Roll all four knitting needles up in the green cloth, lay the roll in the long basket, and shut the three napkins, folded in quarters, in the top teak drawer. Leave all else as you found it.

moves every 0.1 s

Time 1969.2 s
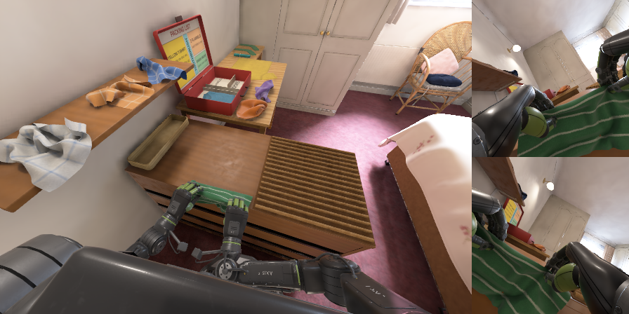C550 R497648312503556583518418555000t516541623i521555626m504553625r487558621l473551609e566625252 L464648323546556569482582445005t515461623i521440625m504441624r488435621l472439609e401611220 E512550

R501497501t502517493i499488495r500498499 L501496501499500500500t501490497i500507498m500502500r500501500
R501497501t502518492i499487495m500495498 L501497500t502488495i499508497r500502500
Rt502519492l500499500 Lt502486494i499509497m500503499
Ri498486495 Lt502484494i499511497r500502499l500501500
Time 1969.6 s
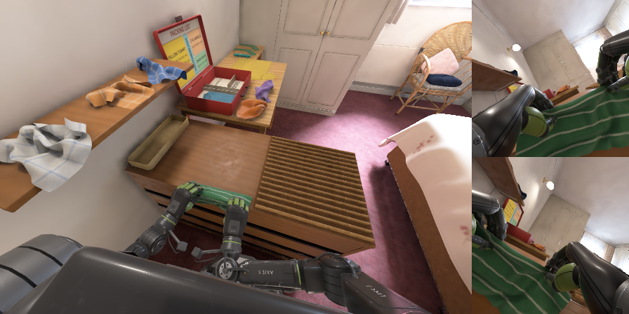C550 R497647312503557582518419555000t516541623i521555626m504552625r487557620l473550609e567624253 L464647323546557568482581445003t515459622i520440625m504443624r488436621l472438609e401610220 E512550

Lr500502499
Rt502520491 Li500511496
Ri500485494m500495498 Lt502485494i500512496m501503499
hold
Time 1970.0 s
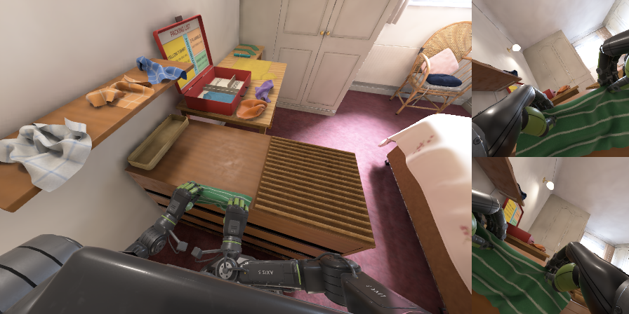C550 R497647312503557582518419555000t515542623i522554626m504552625r487557620l473550609e567624253 L464647323546557568482581445001t515459622i521441625m504444623r488438620l472438609e401611220 E512550

Rl500499500
Rm501495497
L501499500499501500500t503482492i500512495m500503499
L500498500499502499500
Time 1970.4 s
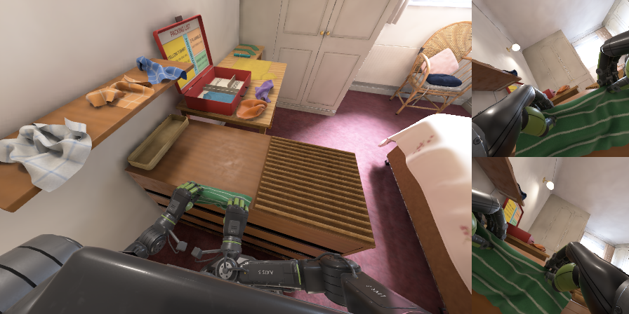C550 R497647312503557582518419555000t516542623i523554626m504552625r487557620l473549609e567624253 L464647323547557568482581444001t515458622i521441625m505444624r488438620l473438609e401610220 E512550

L500497500499503498500
L500496500499503497500
L500496500499503498500
L500497500499503498500i499512496
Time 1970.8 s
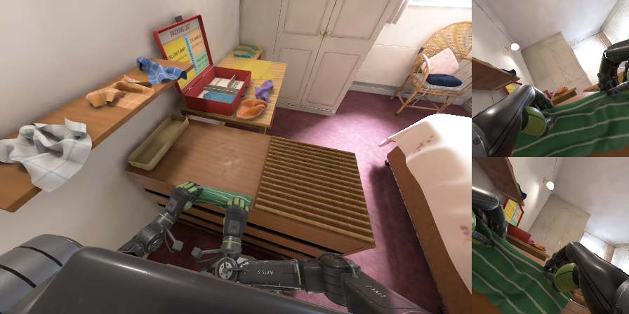C550 R497647312503557582518419555000t516542623i523554626m504552625r487557620l473549609e567624252 L464646323551556565482581444000t516458622i521441625m505445623r488438620l473438609e397608223 E512550

L500498500500503498500
R501500500 L501499500500501499500
L501499500
hold
